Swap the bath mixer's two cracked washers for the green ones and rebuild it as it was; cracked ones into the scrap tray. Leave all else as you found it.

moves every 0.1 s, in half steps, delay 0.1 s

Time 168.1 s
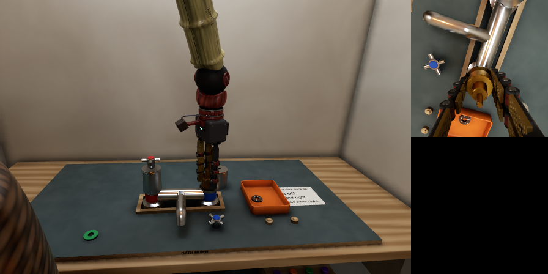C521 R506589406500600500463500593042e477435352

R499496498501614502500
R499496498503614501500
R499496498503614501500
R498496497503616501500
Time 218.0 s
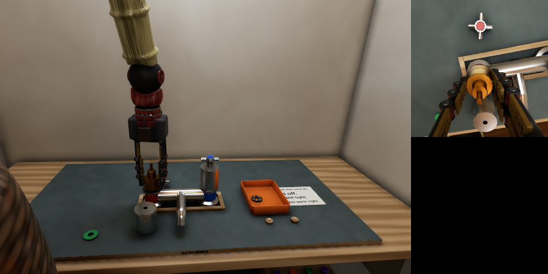C521 R467589402500600500600500495042e454427354

R499496498501500502490
R499496498501500502490
R499498498500492500500
R499496498500454500500
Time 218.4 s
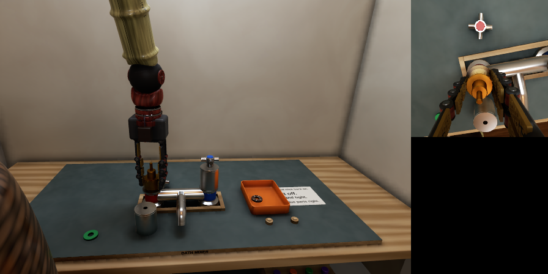C521 R467589402500600500600500495042e454427354

R499496498502410499500
R499496498502384499500
R499496498502380499500
R499496498502380499500
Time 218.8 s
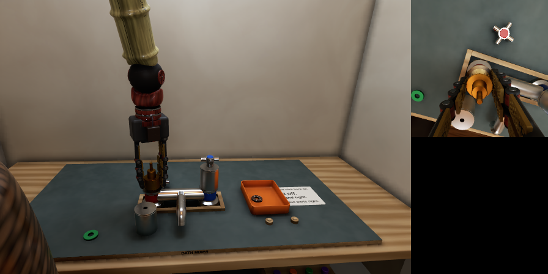C521 R467589402500600500585500553041e454427354

R499496498502380499500
R499496498502378499500
R499496498502378499500
R499496498502378499500
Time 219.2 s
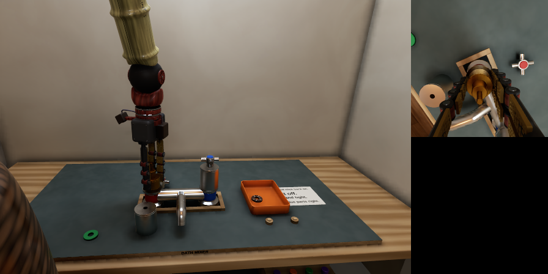C521 R467589402500600500517500599041e454427354

R499496498502380499500
R499496498502380499500
R499496498502380499500
R499496498500378500500
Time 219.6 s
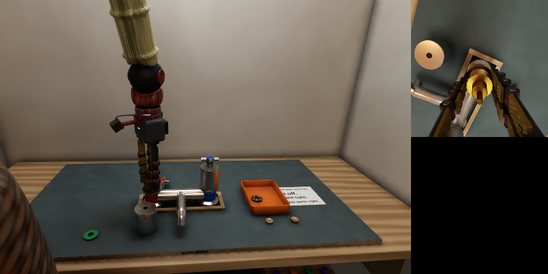C521 R467589402500600500438500579041e454427354

R499496498499378498500
R499496498501380497500
R499496498501380497500
R499496498501380497500
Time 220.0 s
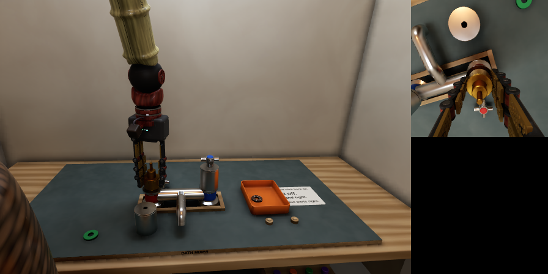C521 R467589402499600500400499507041e454427354

R499496498501378497500
R499496498501378497500
R499496498502378499500
R499496498502380499500
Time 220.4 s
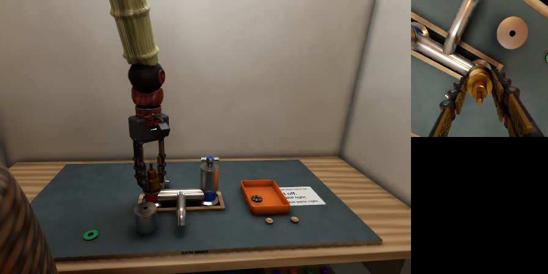C521 R467588402500600500428499430041e454427354

R499496498502380499500
R499496498502380499500
R498496497502378499500
R498496497502378499500
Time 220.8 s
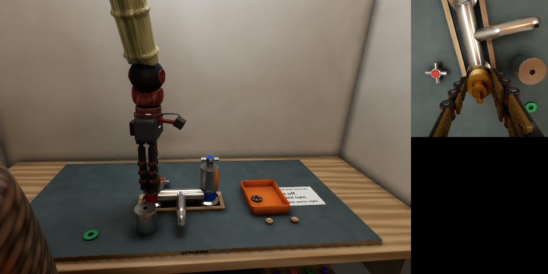C521 R467588402499600499503499400041e454427354

R498496497502380499500
R498496497502380499500
R498496497502386499512
R499496498502426499500
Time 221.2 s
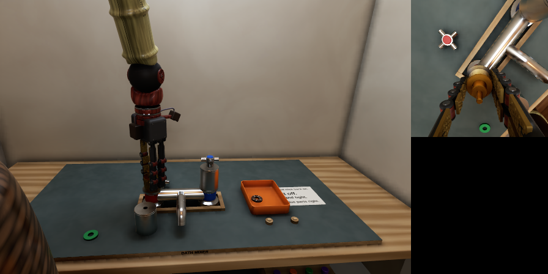C521 R467588402500600500577500436041e454427354

R499496498500470500500
hold
hold
R501498497
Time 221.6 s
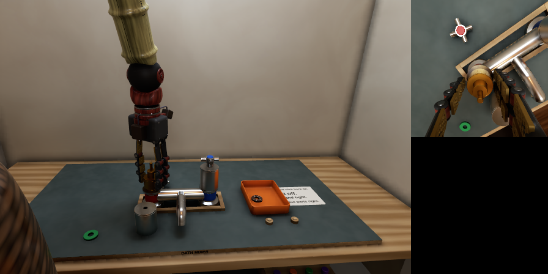C521 R466588402500600500589500455054e454427354

hold
hold
R501496497501546502500
R501496497501592502500
R501496497501618502500
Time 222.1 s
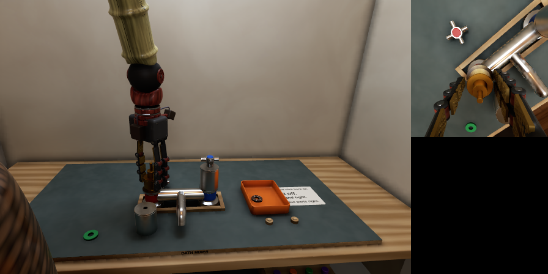C521 R466588402500600500579500438053e454427354

R501498497500620500500
R501498497500622500500
R499498498500620500500
R500496500501620502500
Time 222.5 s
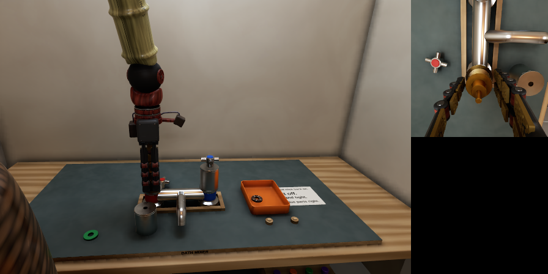C521 R467588402500600500507500400053e454427354

R502496499501620502500
R501496497499622503500
R501496497498620501500
R501498497500620500500
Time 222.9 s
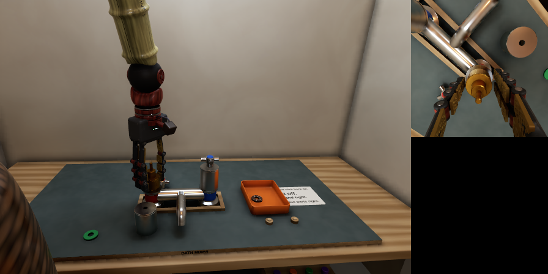C521 R466588402500600500430500428053e454426353

R501498497500620500500
R501498497501622502500
R502496499501622502500
R501496497501620502500
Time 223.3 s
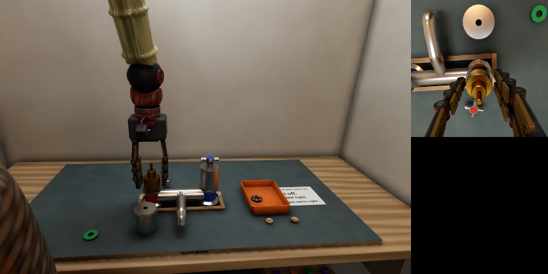C521 R467588402500600500400500504053e454427354

R501496497499620503500
R499496498499620503500
R502498499498620501500
R501498497500620500500
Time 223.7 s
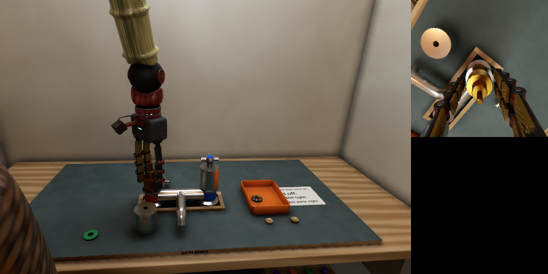C521 R467588402500600500435499576053e454426354

R501498497500620500500
R498496497501622502500
R501496497501622502500
R501496497501620502500
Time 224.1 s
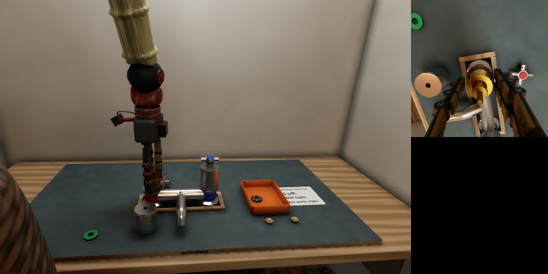C521 R466588402500600500514500599053e454427354

R501498497498620501500
R501498497498620501500
R502496499500620500500
R500496500500620500500
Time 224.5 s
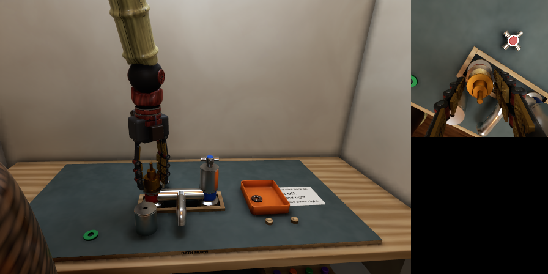C521 R467589402500600500583500556053e454427354

R499496498501614502500
R499498496501574502500
R501496497500530500500
hold
